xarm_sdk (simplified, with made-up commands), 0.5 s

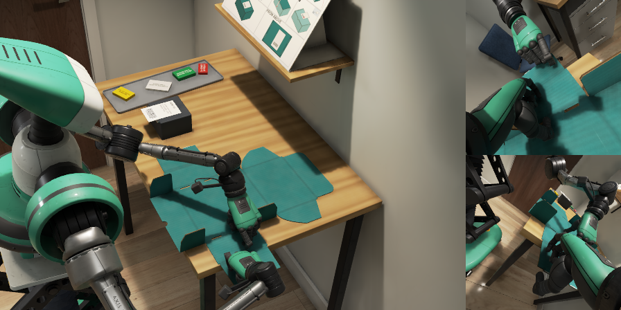R 401 -263 -2, 0 20 -98, 3 98 20, 31, tips 16 15 108, 16 79 108, 6 44 74, -10 40 66, -21 39 59. L 473 -142 0, 1 5 -100, -4 100 5, 30, tips 16 -15 108, 16 -77 107, 6 -44 74, -10 -40 66, -22 -39 60. Base. Camera -45 -1075 1255, 35 66 -66, 89 -45 2
right.set_servo_cartesian([400.8, -263.1, -2.2, 168.6, -0.1, 178.2])
right.set_gripper_position(276)
right.move_thumb(15.9, 15.2, 107.7)
right.move_index(15.7, 79.0, 108.2)
right.move_middle(6.0, 43.8, 74.3)
right.move_ring(-9.9, 40.5, 66.1)
right.move_little(-21.4, 39.3, 59.3)
left.set_servo_cartesian([472.9, -142.1, 0.0, 177.3, 0.5, -177.7])
left.set_gripper_position(265)
left.move_thumb(15.9, -15.2, 107.7)
left.move_index(16.1, -76.6, 107.1)
left.move_middle(6.0, -43.6, 74.0)
left.move_ring(-10.2, -40.2, 66.1)
left.move_little(-21.5, -38.6, 60.0)
base.move(0.0, 0.0, 0.0)

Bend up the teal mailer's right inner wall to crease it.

right.set_servo_cartesian([401.1, -250.2, -3.1, 168.6, -0.1, 178.2])
right.set_gripper_position(273)
right.move_thumb(15.8, 15.1, 107.7)
right.move_index(16.2, 79.2, 108.1)
right.move_middle(6.0, 44.0, 74.3)
right.move_ring(-9.8, 40.6, 65.4)
right.move_little(-21.2, 39.1, 59.1)
left.set_servo_cartesian([473.0, -140.2, -10.1, 176.0, 0.3, -177.7])
left.set_gripper_position(303)
left.move_index(14.1, -85.8, 112.4)
left.move_middle(6.0, -43.9, 73.7)
left.move_little(-21.0, -39.1, 59.7)
